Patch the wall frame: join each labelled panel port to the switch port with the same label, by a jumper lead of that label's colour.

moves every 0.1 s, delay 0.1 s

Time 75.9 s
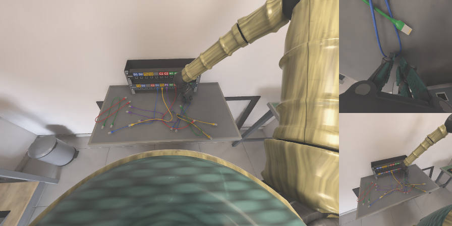C554 R532660397531592524438500579016e586515352 E497554

R500503500
R500503500
R499503500
R499502500
R500500500
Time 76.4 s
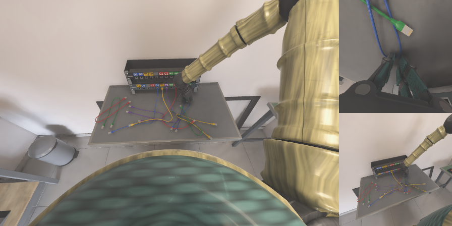C554 R532662397531592524438501579015e585516352 E497554

hold
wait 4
R499500500500500500492
R499500500500500500492
R499500499500500500486
hold
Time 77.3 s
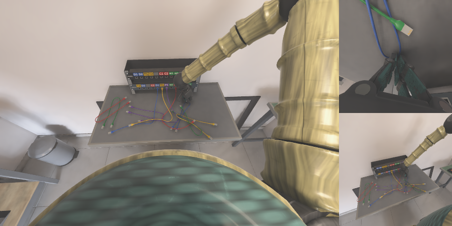C554 R532662397531592524438500579005e585516352 E497554

R500499500
hold
hold
hold
hold
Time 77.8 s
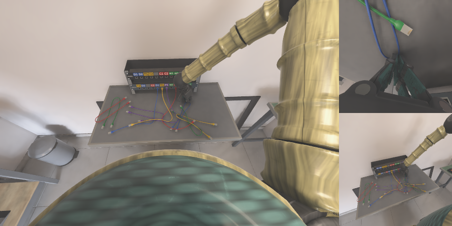C554 R532662397531592524438500579003e585516352 E497554

hold
hold
hold
R499488500
R498474500500502500500
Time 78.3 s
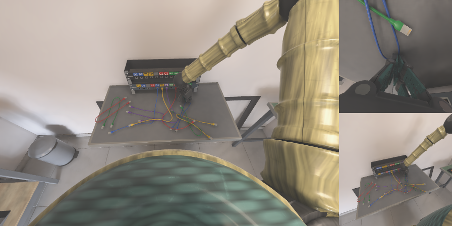C554 R532661397531592524438501579003e585515351 E497554

R494459498500510500500e503477487
R490450496500517500500e501475485
R487445495500520500500e497473484
R488443494500521500500e496472483
R493441494500520500500e501472480
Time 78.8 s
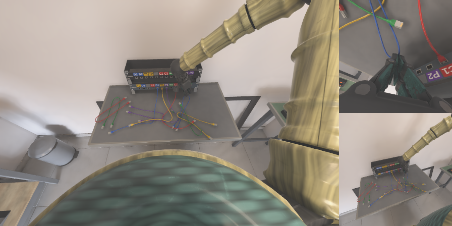C554 R528640396535592518455500589003e586504345 E497554

R501441495499518500500e507474478
R511443496499513500500e515475475
R519445497499509500500e521476472
R526448496e527480470
R531450497500502499500e530483469
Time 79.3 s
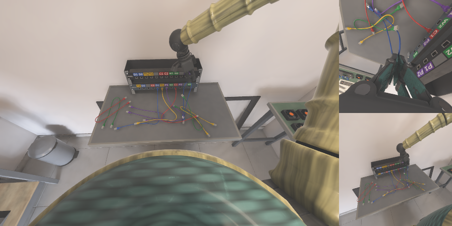C554 R532607394538592507482500598003e596488329 E497554

R533451498e531485468
R534452498e529487468
R533452498e528488469
R533452498e526490469
R534452498e524492470
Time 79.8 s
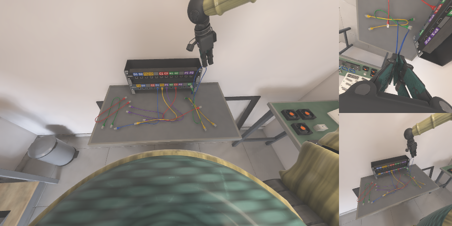C554 R548583393538592507483499599003e609482315 E497554

R533453498e522494471
R531455499e519494474
R528460499e516496478
R522468499
R516476499
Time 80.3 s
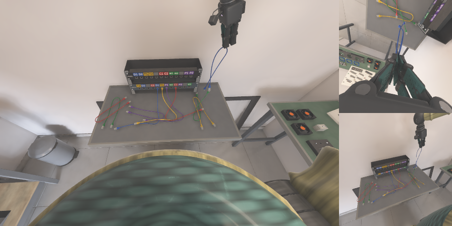C554 R567557392538592507483499599003e623479298 E497554

R511483500
R508487500
R505491500
R504494500
R503496500
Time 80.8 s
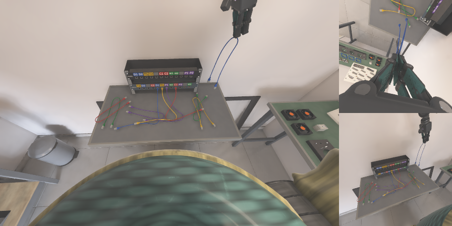C554 R572550392538592507483500599003e625478295 E497554

R502496500
hold
R500498499
hold
R500499500
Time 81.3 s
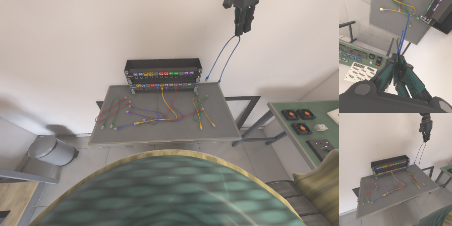C554 R573548392539592507483500599003e625477294 E497554

hold
hold
hold
hold
hold
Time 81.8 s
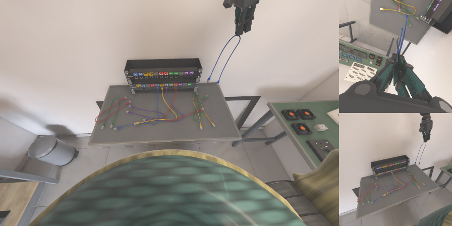C554 R573548392539592507483500599003e625477294 E497554

hold
hold
hold
hold
hold
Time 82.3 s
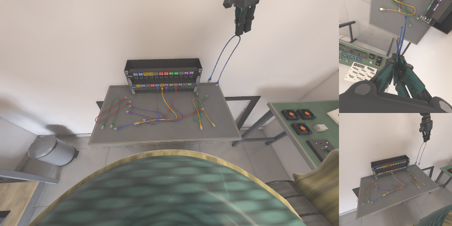C554 R573548392539592507483500599003e625477294 E497554

hold
hold
hold
hold
hold
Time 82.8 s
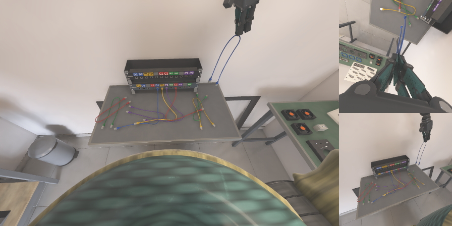C554 R573548392539592507483500599003e625477294 E497554

hold
hold
R493504494500492500500
R485509488500484500500e512506495
R478515481500476500500e517510493
R473519477500469500500e520511492
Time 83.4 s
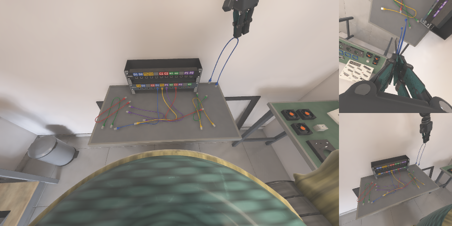C554 R570550390538592511472500596003e627478293 E497554

R470521475500465500500e521513492
R468521474500464501500e522515493
R468522473499464501500e522518495
R468522473499464501500e521519497
R468523473500464501500e520520499
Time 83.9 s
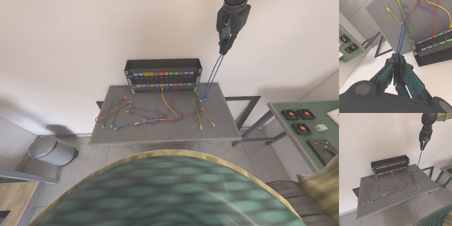C554 R553562375523592533417500556003e639487290 E497554

R467523473500464501500e518520502
R465526474500465500500e513519508
R462531474499466500500e507517514
R459536477499470501500e497511520
R458538482499476501500e488506527
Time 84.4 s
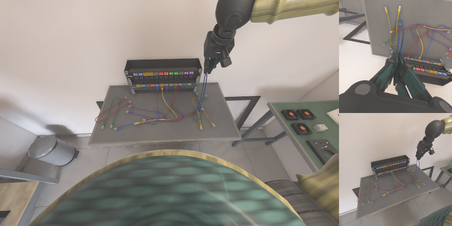C554 R535577360499592540400501495003e643495295 E497554

R459541486499483500500e477501535
R459544489500488501500e468498539
R459545491500492501500e461497543
R460545492500495501500e455500546
R461545493499497501500e451503547
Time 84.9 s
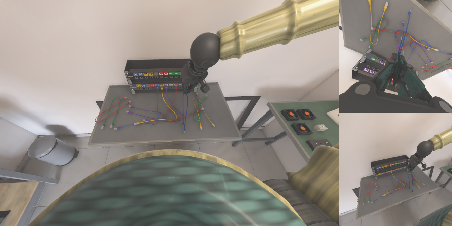C554 R516597354489592538404501471003e630494311 E497554

R461546492499497500500e448507547
R460546492500498500500e445512548
R460545491e443518547
R460544491500499501500e443522544
R461545491e442527541
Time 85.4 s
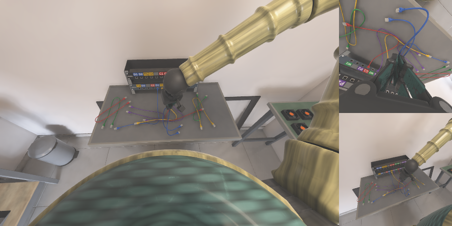C554 R493623348488592537406501466003e594500340 E497554

R461545490e442531538
R460545490e442536535
R460545491e442539531
R461544491500501500500e444540527
R465539491e451537521
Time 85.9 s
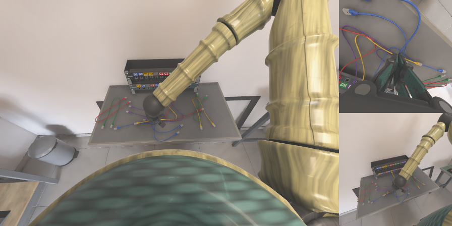C554 R472647342487592536406500465003e563519357 E497554

R469533493e458533515
R475526495e468526510
R481519496e476520506
R489510498
hold
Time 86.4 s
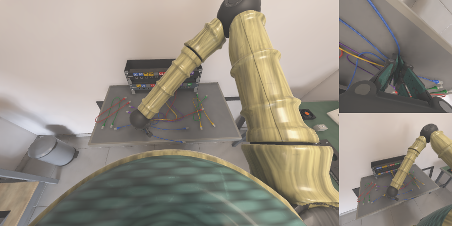C554 R459661339487592536406500466003e547531362 E497554

hold
R501500500
hold
hold
R500500500
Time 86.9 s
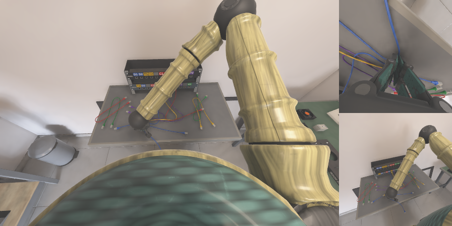C554 R458662339487592537406500466003e547531362 E497554

hold
hold
hold
R500500500
hold
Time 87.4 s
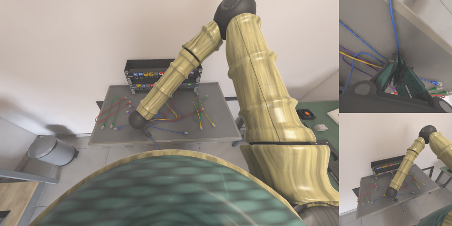C554 R458662339487592537406500466003e548531362 E497554

hold
hold
hold
hold
hold
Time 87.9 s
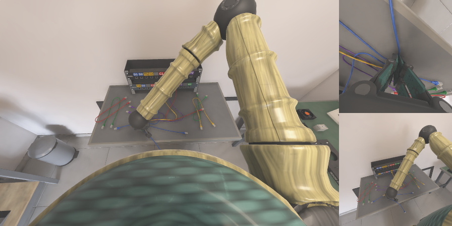C554 R458662339487592537406500466003e548531362 E497554

hold
hold
hold
R505490500
R510478500
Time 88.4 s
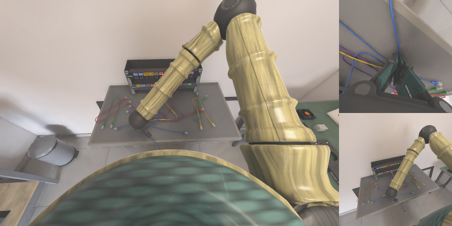C554 R459662339487592536406500466003e549529362 E497554

R515466499e524471489
R519460499e531467486
R521457500e535464483
R521457501e536464480
R521457500e537465478
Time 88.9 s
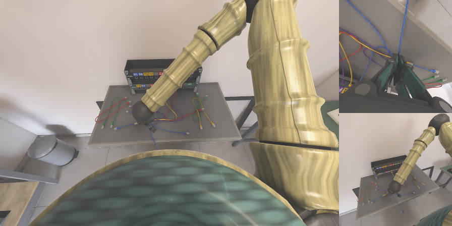C554 R468642339487592537406500466003e565512354 E497554

R522457500500499500500e539467475
R523458501e541470473
R524458502e542473471
R524458502500499499500e543476470
R524459502e544479469
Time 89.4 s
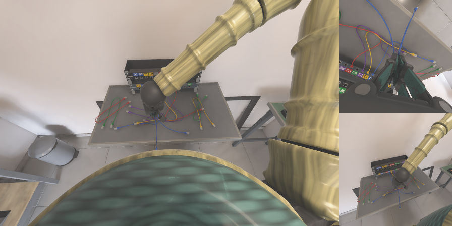C554 R479621340486592537406500465003e583499342 E497554

R524459502500499500500e545483467
R525459503500499500500e546487466
R526460504e546491467
R526461506500499499500e545496468
R528464511500498499500
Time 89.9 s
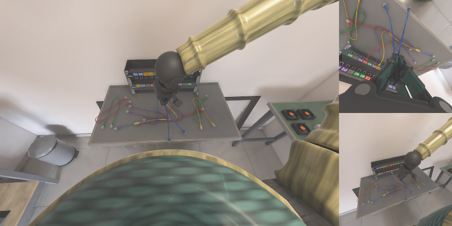C554 R494597342485592537407500463003e613490322 E497554

R530468516500498500500
R531475521500498500500
R529483524500498500500e535518484
R522490522500498499500e526517491
R516495518500498499500
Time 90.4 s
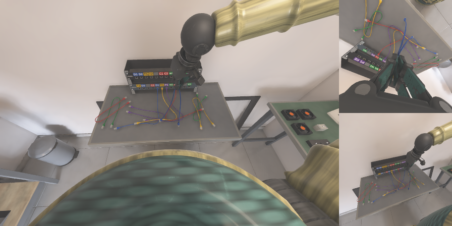C554 R509583352483592536409499459003e634498311 E497554

R511498513
R508498510
R506499508
R504500506500499500500
R503500504
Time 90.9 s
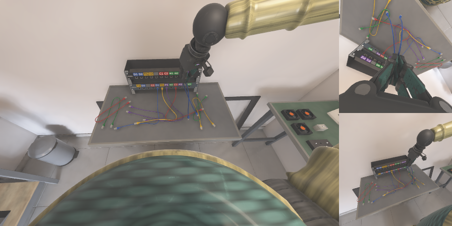C554 R515582358483592535410500457003e639501309 E497554

R502499503
R501499502
R500500501
hold
R500500500
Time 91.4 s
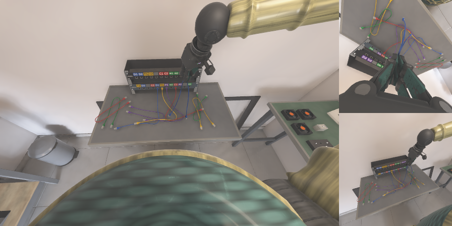C554 R516582360483592535410500457003e639502309 E497554

hold
hold
hold
hold
hold
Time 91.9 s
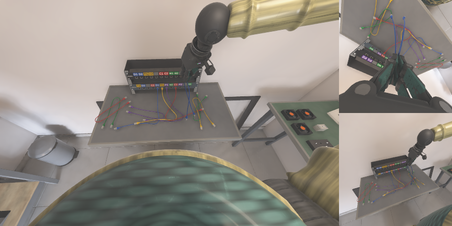C554 R516582360483592535410500457003e639502309 E497554

R499499500
hold
hold
R499500499
hold
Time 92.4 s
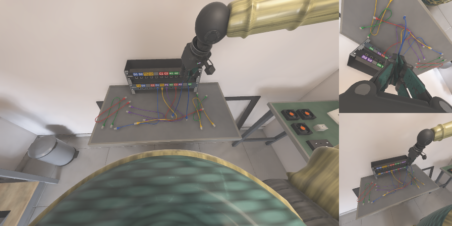C554 R516582360483592535410500457003e639502309 E497554

hold
hold
hold
hold
hold
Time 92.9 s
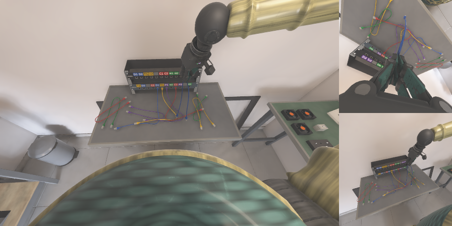C554 R516582360483592535410500457003e639502309 E497554

hold
hold
hold
hold
hold
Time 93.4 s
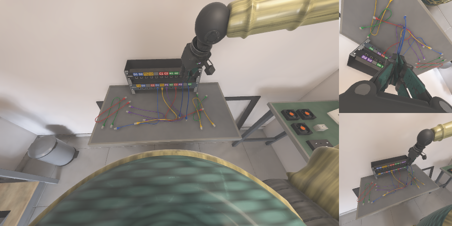C554 R516582360483592535410500457003e639502309 E497554

hold
hold
hold
hold
hold
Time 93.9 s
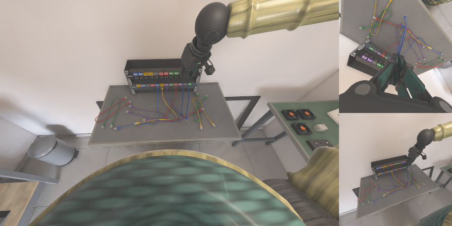C554 R516582360483592535410500457003e639502309 E497554

hold
hold
hold
hold
hold
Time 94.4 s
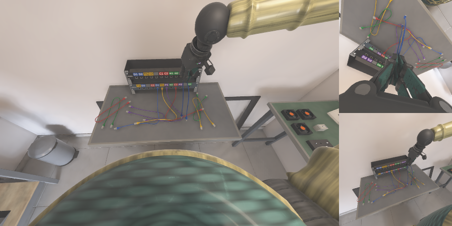C554 R516582360483592535410500457003e639502309 E497554

hold
hold
hold
R495510497500497500500
R490521494500495500500
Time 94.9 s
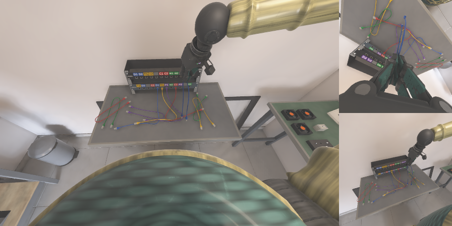C554 R516582360483592535410500456003e639502309 E497554

R486531492500493500500e491507518
R483535491500491500500e488510522
R481538490500490500500e485510525
R480537489500490500500e482510526
R478536489500490500500e480510527
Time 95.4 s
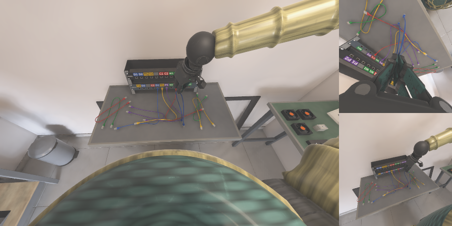C554 R508598355479592532417500445003e633505318 E497554

R477536490500491500500e478512528
R476535490500491500500e476513529
R476534490500491501500
R475533489500491501500
R474533489500491500500e470516529
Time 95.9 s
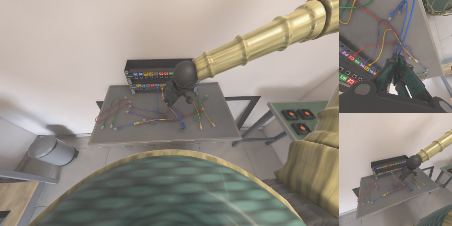C554 R495619349473592528429500430003e617512337 E497554

R473532490501492500500e468519529
R472532490500492500500e467520528
R472531490500492500500e466521527
R471531490500492501500e466522525
R471531490500492501500e465523523
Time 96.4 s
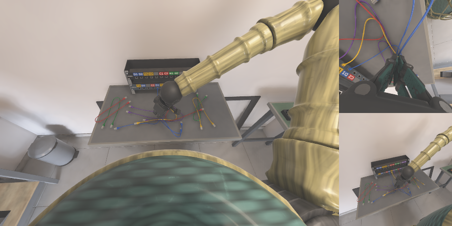C554 R482635344470592524439500421002e602521349 E497554

R472531490500491500500e466525522
R472530490500492500500e467526520
R472530491500492500500e467527518
R473528492500494500500
R475525494
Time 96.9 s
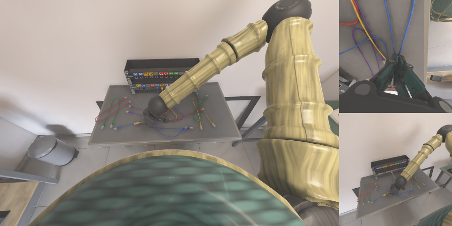C554 R465653338466592518453500412002e579536362 E497554

R479521495501499501500
R484516496
R491508498
Re500506502
hold
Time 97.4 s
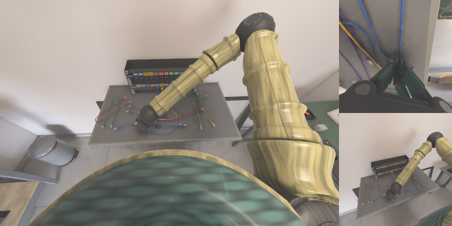C554 R456662336465592518455501411002e570543365 E497554

hold
R507499501500507500500
R513497502500514500500
R518497503500519500500
R520498503500521500500e513511500
